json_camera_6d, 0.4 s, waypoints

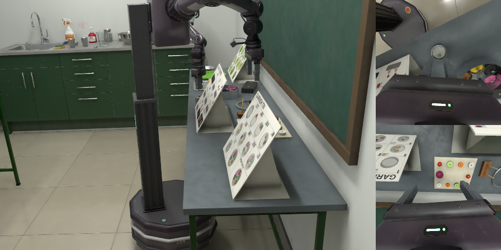R 291 -224 1629, 6 94 35, -10 -34 93, 110. L 69 -239 2270, 5 93 36, 48 -33 81, 29. Base. Camera 684, -4 -93 -35
{"right": {"position": [0.291, -0.224, 1.629], "rotation": [-0.993, 0.093, -0.075, -0.102, -0.342, 0.934], "gripper": 0.110}, "left": {"position": [0.069, -0.239, 2.270], "rotation": [-0.876, -0.130, 0.465, 0.480, -0.334, 0.811], "gripper": 0.029}, "base": [0.000, 0.000, 0.000]}

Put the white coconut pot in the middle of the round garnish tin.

{"right": {"position": [0.291, -0.224, 1.629], "rotation": [-0.993, 0.092, -0.075, -0.103, -0.342, 0.934], "gripper": 0.110}, "left": {"position": [0.071, -0.190, 2.293], "rotation": [-0.876, -0.132, 0.464, 0.480, -0.333, 0.812], "gripper": 0.029}, "base": [0.000, 0.000, 0.000]}
